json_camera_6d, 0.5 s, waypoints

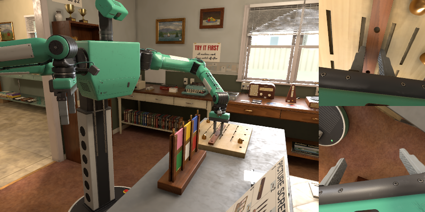R -290 28 702, -1 97 25, 20 25 -95, 110. L 350 157 1311, -1 97 25, -89 -12 44, 27. Base. Camera 527, 1 -97 -25
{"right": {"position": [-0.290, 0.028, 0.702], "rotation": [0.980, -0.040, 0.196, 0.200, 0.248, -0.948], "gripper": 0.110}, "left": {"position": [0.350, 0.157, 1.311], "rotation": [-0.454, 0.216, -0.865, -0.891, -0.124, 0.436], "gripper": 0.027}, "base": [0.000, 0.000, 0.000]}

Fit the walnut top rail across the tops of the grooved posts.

{"right": {"position": [-0.290, 0.028, 0.702], "rotation": [0.980, -0.041, 0.196, 0.200, 0.249, -0.948], "gripper": 0.110}, "left": {"position": [0.322, -0.009, 1.219], "rotation": [-0.454, 0.215, -0.865, -0.891, -0.122, 0.437], "gripper": 0.000}, "base": [0.000, 0.000, 0.000]}
